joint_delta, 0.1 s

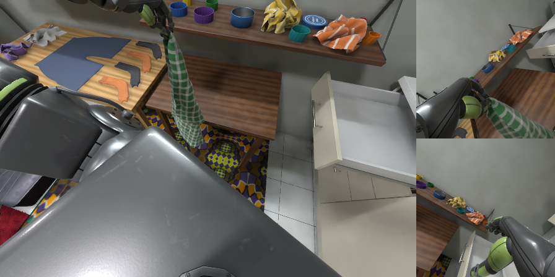R joints 104 55 -52 119 80 -84 49, 438 -160 1334, 36 22 -91, 87 28 41, 90, tips 15 -6 124, 21 99 125, 4 99 125, -13 100 122, -28 98 106. L joints 26 147 -46 124 10 12 118, 360 460 1191, 33 -1 -94, -94 -2 -33, 0, tips 21 -54 120, 20 -69 125, 4 -43 122, -13 -54 121, -28 -56 109. Torso joints 468. Base. Head 40 62. Camera 70 43 1418, 36 30 -88, 64 -77 0

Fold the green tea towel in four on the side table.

R501500500500500499500501t501499500m500500500r500499500l500501500 L539499525479415535594500t498481489i500515496m501502498r500500500 B500500500 E500500
